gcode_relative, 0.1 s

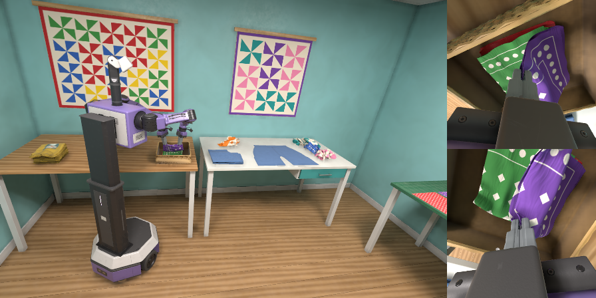R 549 -164 124, -11 14 -98, 41 91 9, 3. L 480 -55 123, 9 -16 -98, 100 -1 9, 4. Base. Camera -1013 -1137 881, 87 30 -39, 37 -93 9

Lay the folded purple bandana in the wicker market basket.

T1 G91 G1 X-6.2 Y-3.9 Z-6.4 A-0.2 B-0.6 C1.0 S0.0
T2 G91 G1 X-6.1 Y-3.8 Z-6.7 A0.6 B-0.2 C-0.9 S5.8
